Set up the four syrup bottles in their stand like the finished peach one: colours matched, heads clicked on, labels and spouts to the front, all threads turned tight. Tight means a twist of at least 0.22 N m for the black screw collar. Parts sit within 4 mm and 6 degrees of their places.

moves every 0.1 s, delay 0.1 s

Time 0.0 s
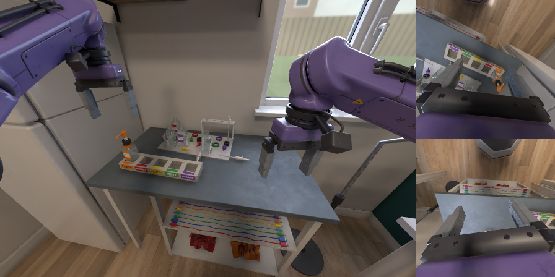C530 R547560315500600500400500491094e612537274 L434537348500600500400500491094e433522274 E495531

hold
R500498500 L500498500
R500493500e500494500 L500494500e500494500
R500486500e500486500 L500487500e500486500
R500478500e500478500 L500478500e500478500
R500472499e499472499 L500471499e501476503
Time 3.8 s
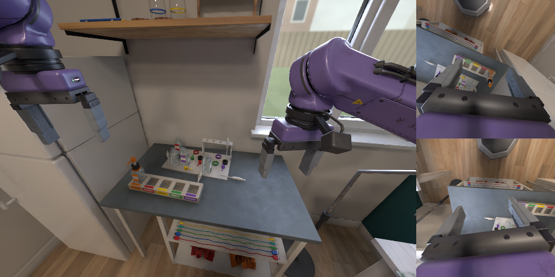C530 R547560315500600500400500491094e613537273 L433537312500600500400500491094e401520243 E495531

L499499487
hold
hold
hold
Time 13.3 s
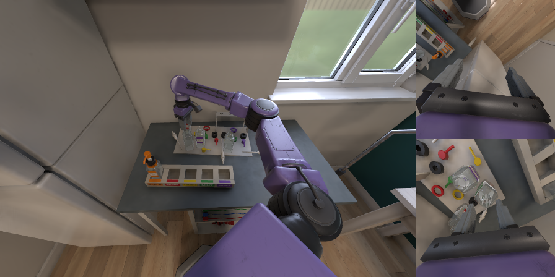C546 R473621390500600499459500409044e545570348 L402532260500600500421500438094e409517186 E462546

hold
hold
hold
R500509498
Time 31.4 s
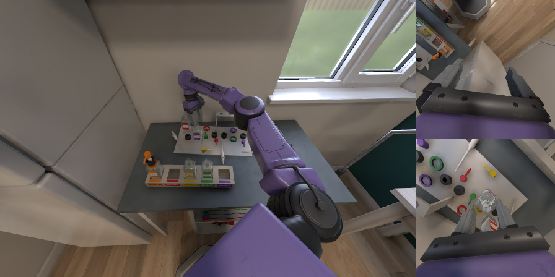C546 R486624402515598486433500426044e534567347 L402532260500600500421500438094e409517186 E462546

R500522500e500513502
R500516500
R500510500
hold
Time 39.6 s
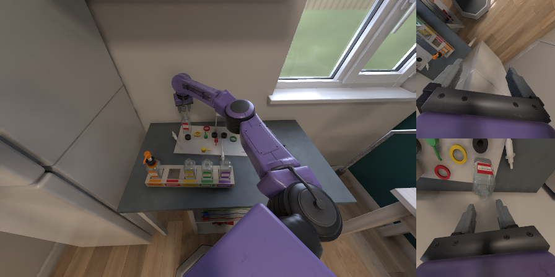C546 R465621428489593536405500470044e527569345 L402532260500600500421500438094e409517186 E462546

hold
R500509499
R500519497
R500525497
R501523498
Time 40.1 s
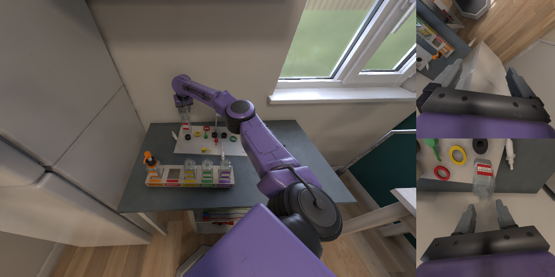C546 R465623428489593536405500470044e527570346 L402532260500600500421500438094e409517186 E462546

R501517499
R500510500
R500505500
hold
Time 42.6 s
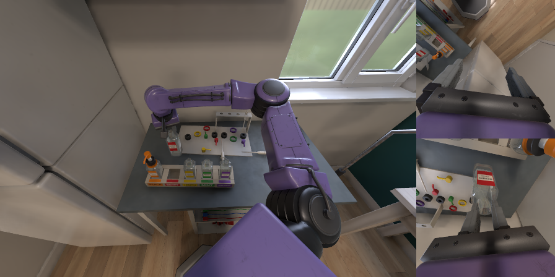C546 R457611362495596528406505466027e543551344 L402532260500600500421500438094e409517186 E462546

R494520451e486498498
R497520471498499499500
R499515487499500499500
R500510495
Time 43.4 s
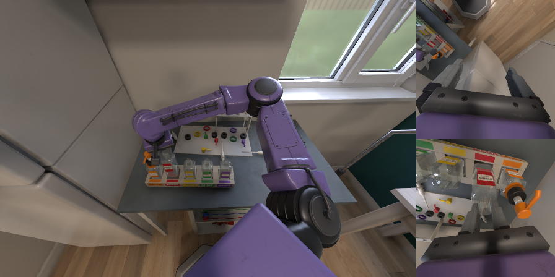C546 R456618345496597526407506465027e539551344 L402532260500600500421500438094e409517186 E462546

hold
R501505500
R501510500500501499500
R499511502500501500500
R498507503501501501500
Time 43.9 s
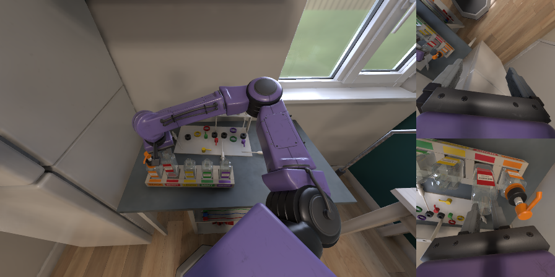C546 R456620345497597526407506465027e539552344 L402532260500600500421500438094e409517186 E462546

R500504500503501504500
R505504495506500506500
R508505492508500508500e514503502
R509507491508500507500e514505503
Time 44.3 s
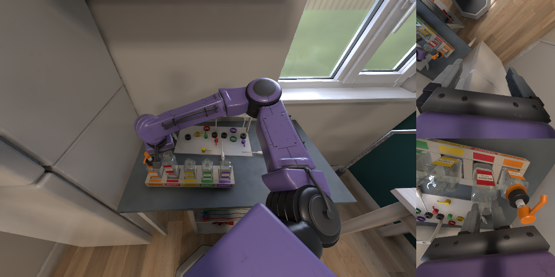C546 R456622345493595530406504466027e541552345 L402532260500600500421500438094e409517186 E462546

R507510493e510506503
R504512495502500502500
R502513497
R501512499
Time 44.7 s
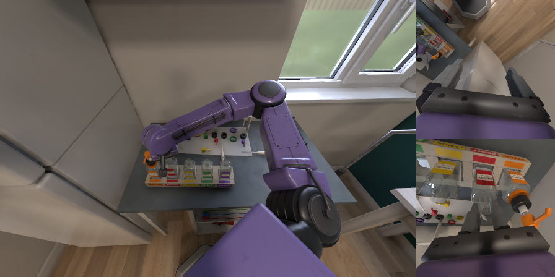C546 R458625343488593535406500466027e543554345 L402532260500600500421500438094e409517186 E462546

R501510499
R501508499
hold
hold
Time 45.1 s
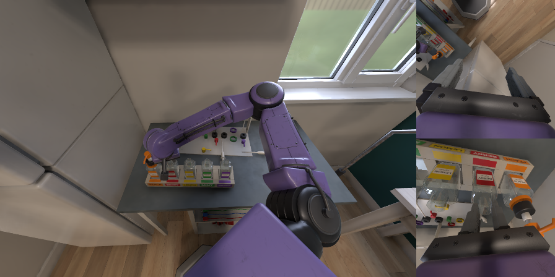C546 R458629343488593535406500466027e543555346 L402532260500600500421500438094e409517186 E462546

hold
R500501500499500500511
hold
hold
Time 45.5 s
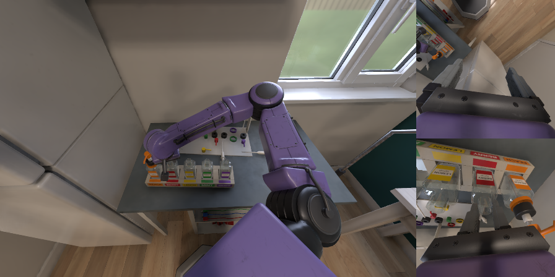C546 R458629343488593535406500466038e543555346 L402532260500600500421500438094e409517186 E462546

hold
hold
hold
R501485500
R503469502
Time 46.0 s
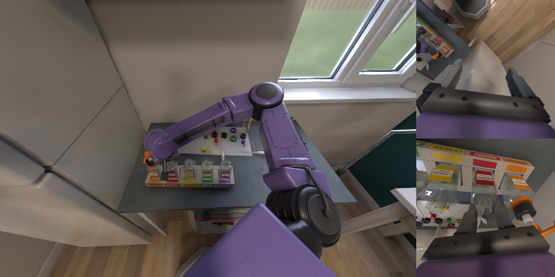C546 R458629343488593535406500466038e543555346 L402532260500600500421500438094e409517186 E462546

R510447507499500499500e519480494
R519437514498500499500e531481493
R536445527496500498500e546492494
R550464539494501498500e557504494
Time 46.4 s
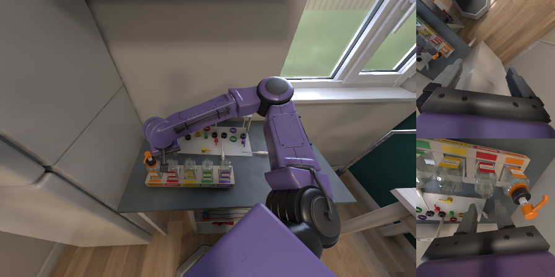C545 R462613346488593534406500466038e552550344 L402532260500600500421500438094e409517186 E462546

R561492547492501497500e562520495
R565514550492501497500e560531494
R566529551492501497500
R566535550492501497524
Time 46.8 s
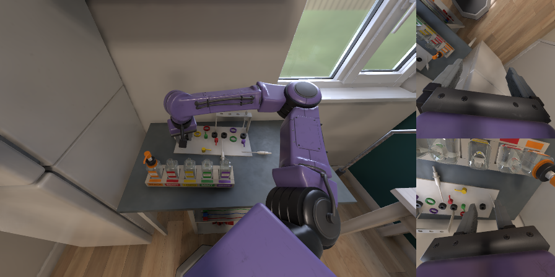C546 R480610360490596526406500467038e571557342 L402532260500600500421500438094e408517186 E462546

R565537550492501497500
R565538549492501497500
R564537549492502497500
R565537549492502497500
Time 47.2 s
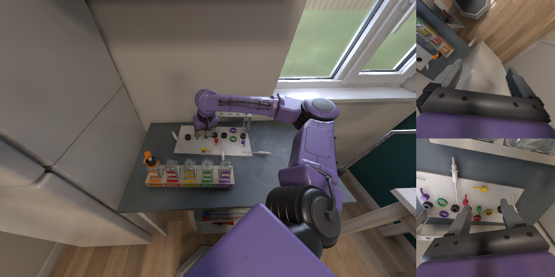C546 R501622377494598517405499468062e584566338 L402532260500600500421500438094e409517186 E462546

R564537549493501497500
R564538548493501497500
R563541547493501497500e501512501
R560543546493501497500e494511505
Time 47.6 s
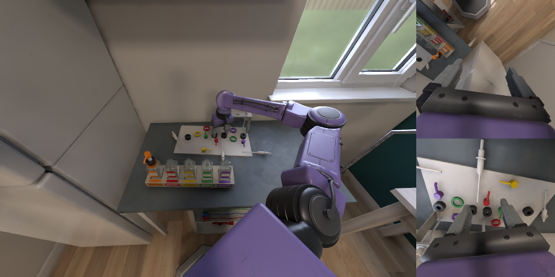C546 R522634393497600508405499469062e588570336 L402532260500600500421500438094e409517186 E462546

R552545540494501497500
R541544533496501498500
R527537522498501498500
R515527512
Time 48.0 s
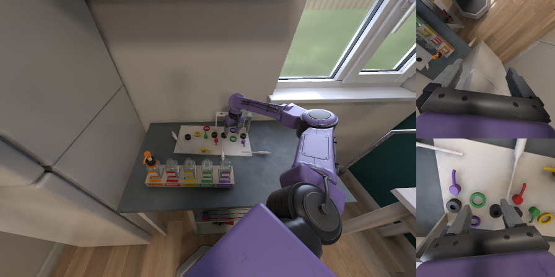C546 R537647405499600501405499470062e585572338 L402532260500600500421500438094e409517186 E462546

R506517505500500499500
R501510502
R500505501
hold
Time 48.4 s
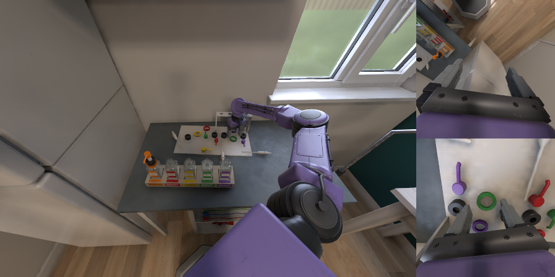C546 R541655408500600500404500471062e582574340 L402532260500600500421500438094e409517186 E462546

hold
hold
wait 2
R499506499
R499512497
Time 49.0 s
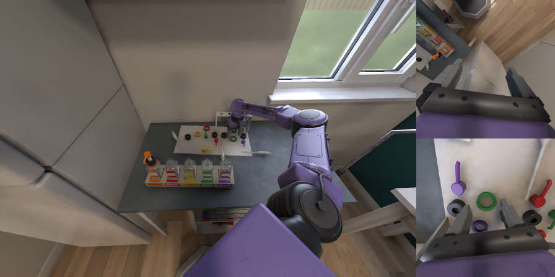C546 R541655408500600500404500471062e582574340 L402532260500600500421500438094e409517186 E462546

R499515497
R500513498
R500509499
R500505500
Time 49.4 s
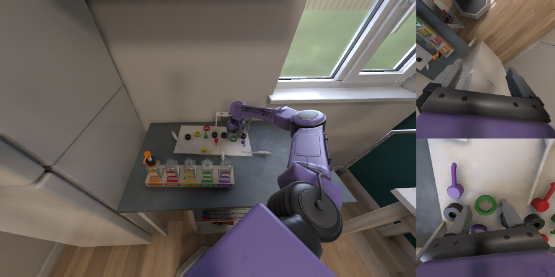C546 R541659407500600500404500471062e581575340 L402532260500600500421500438094e409517186 E462546

R500503500
hold
hold
hold
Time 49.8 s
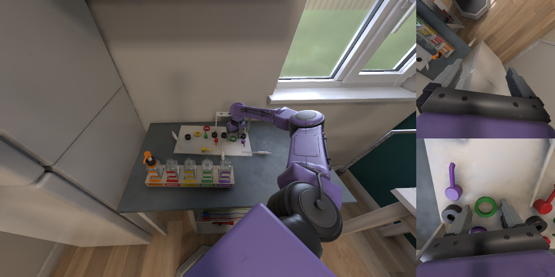C546 R541660407500600500404500471062e581575340 L402532260500600500421500438094e409517186 E462546

R500500500500500500479
hold
hold
hold
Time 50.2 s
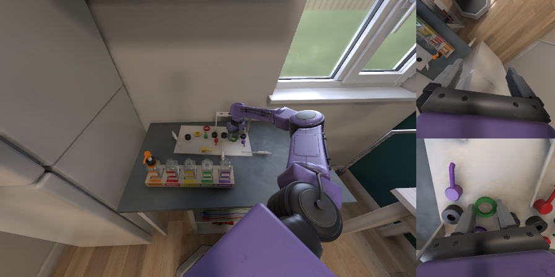C546 R541660407500600500404500471045e581575340 L402532260500600500421500438094e409517186 E462546

R500497499
R498486496
R494472490500501500500
R484459474500503501500
R474451458500506500500
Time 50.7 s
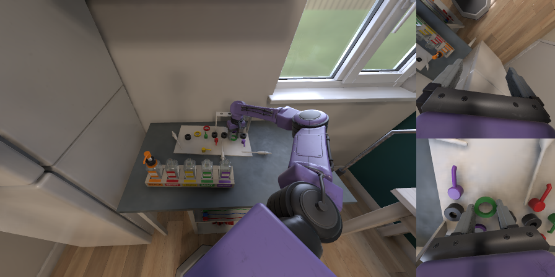C546 R539653404500600500404500472045e584573338 L402532260500600500421500438094e409517186 E462546

R465451444500507500500
R461453437499508500500
R458457433499508500500
R458460431499509500500
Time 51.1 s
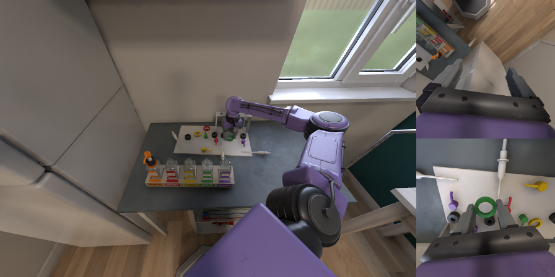C546 R527638386500600501402500480045e592572333 L402532260500600500421500438094e409517186 E462546

R457461430499509500500
R458462430499509500500e498494502
R457463429499509500500e490491507
R457467429499509500500
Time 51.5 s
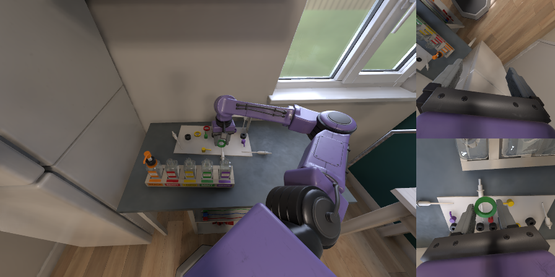C546 R514625363500600501401500490045e592570333 L402532260500600500421500438094e409517186 E462546

R459475433499509500500
R464485441499508500500
R474498457
R484507472
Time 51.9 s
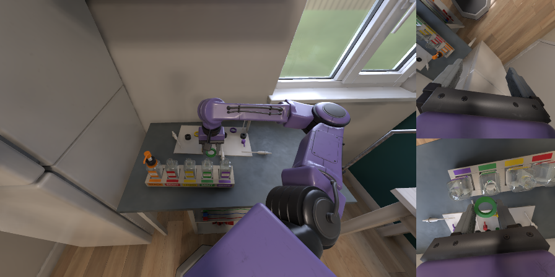C546 R502619344500600501400500499045e586564337 L402532260500600500421500438094e409517186 E462546

R493510487
R497509495499501501500
hold
hold
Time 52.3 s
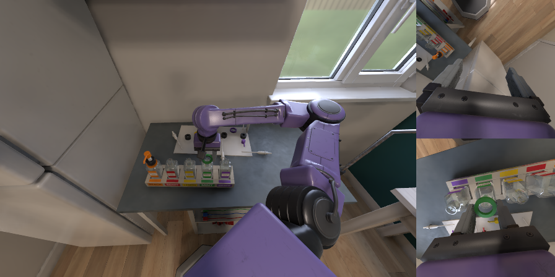C546 R500622340500600500400500500045e584564337 L402532260500600500421500438094e409517186 E462546

hold
hold
R500509499
R500518499
R500525499
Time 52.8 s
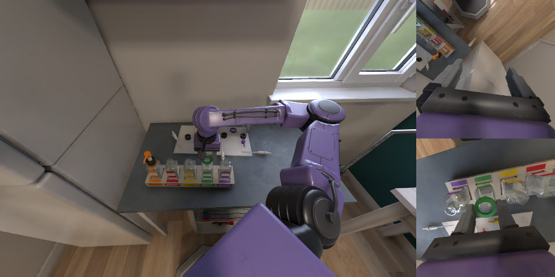C546 R500623340500600500400500500045e584564338 L402532260500600500421500438094e409517186 E462546

R500524500
R500516500
R500508500
hold
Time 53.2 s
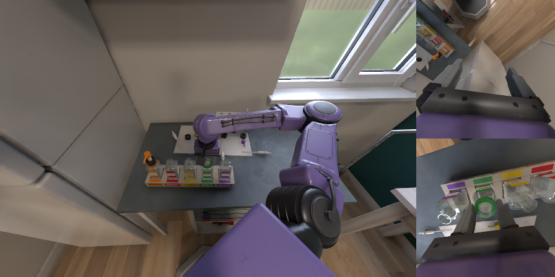C546 R500630340500600500400500500045e584566338 L402532260500600500421500438094e409517186 E462546

hold
hold
R500500500500500500511
hold
hold
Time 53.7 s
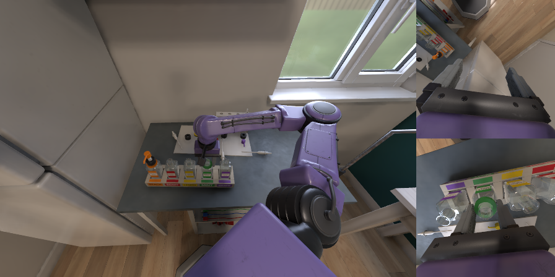C546 R500631340500600500400500500045e584566338 L402532260500600500421500438094e409517186 E462546

hold
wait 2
R499486505
R497475514501500500500
R492472537503500500500e490492504
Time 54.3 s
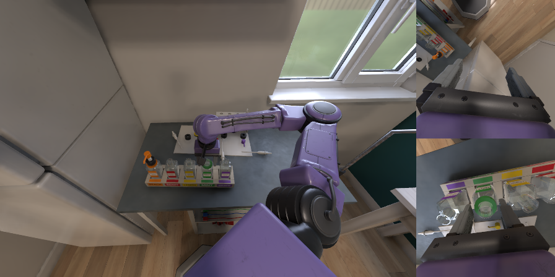C546 R500628342500600500400500500056e584565338 L402532260500600500421500438094e409517186 E462546

R488481560505501499500e481493509
R484498577506502499500e474497513
R483513585506502499506e469500515
R483524586507501500500e466503515
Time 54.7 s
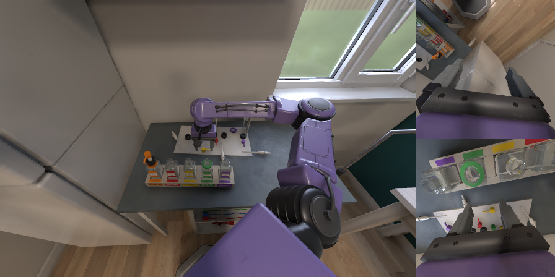C546 R495624363500600505400500502060e576563342 L402532260500600500421500438094e409517186 E462546

R484529586507501500500e463507515
R484531585508501500500e457510515
R484532585508502500500e453514514
R483534585508501500500e447518512
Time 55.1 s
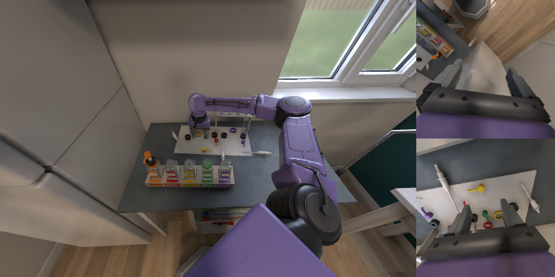C546 R489634390501599512400501503062e563566346 L402532260500600500421500438094e409517186 E462546

R484537582507501500500e442525509
R486540573507501500500
R489541560506501500500
R492536541
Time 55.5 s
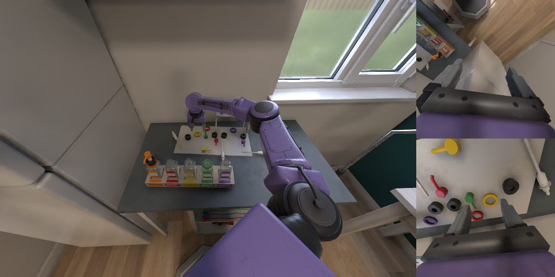C546 R485645412502599517400501505062e548572348 L402532260500600500421500438094e409517186 E462546

R495528524
R498518511503500501500
R500511504
R500506501
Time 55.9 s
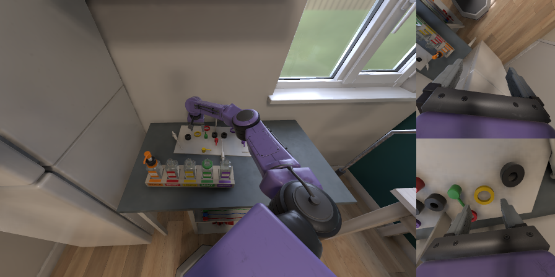C546 R483654421501598520400500505062e536580347 L402532260500600500421500438094e409517186 E462546

hold
hold
hold
R500500500
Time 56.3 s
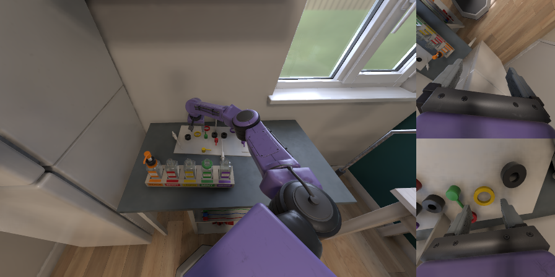C546 R483654421501598521400500505062e536580348 L402532260500600500421500438094e409517186 E462546

hold
R500503500
R500509500
R500513500
R500514501
R500511500
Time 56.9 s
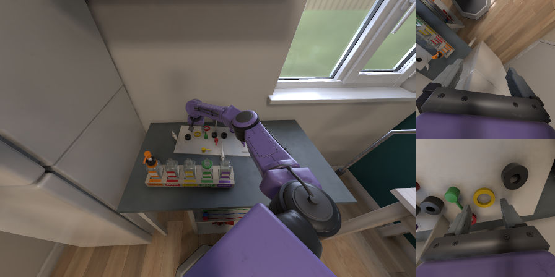C546 R483657421501598521400500505062e534582347 L402532260500600500421500438094e409517186 E462546

R500508500
hold
hold
hold
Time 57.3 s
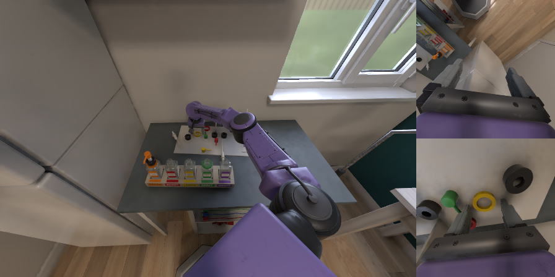C546 R483660421501598521400500505062e534583347 L402532260500600500421500438094e409517186 E462546

R500500498
R500500497
R501500497
hold
hold
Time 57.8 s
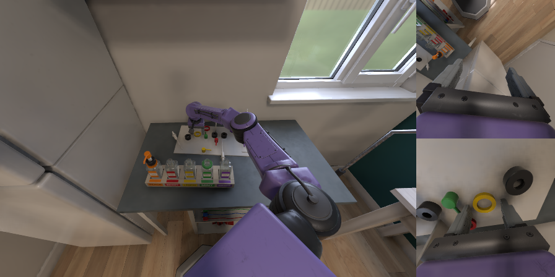C546 R483660420501598521400500505062e535582347 L402532260500600500421500438094e409517186 E462546

hold
R500500500500500500479
hold
hold
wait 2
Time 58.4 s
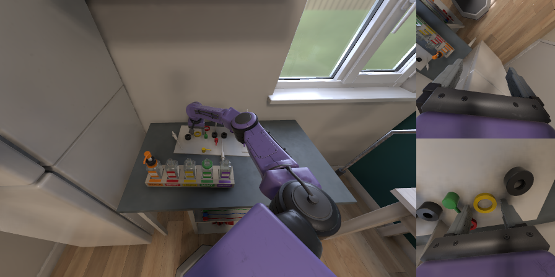C546 R483660420501598521400500505046e535582347 L402532260500600500421500438094e409517186 E462546

hold
R499497499
R499486495
R499472489
R499459471e536472504
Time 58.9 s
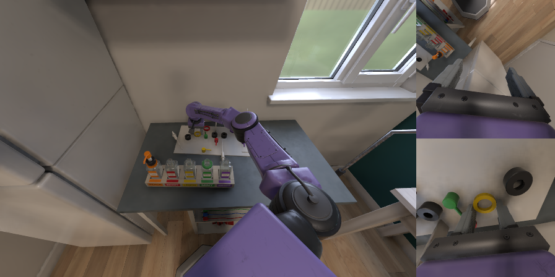C546 R483659420501598521400500505044e535581347 L402532260500600500421500438094e409517186 E462546

R498451452500499499500e547467502
R497451435
R497453426499498499500
R497457421
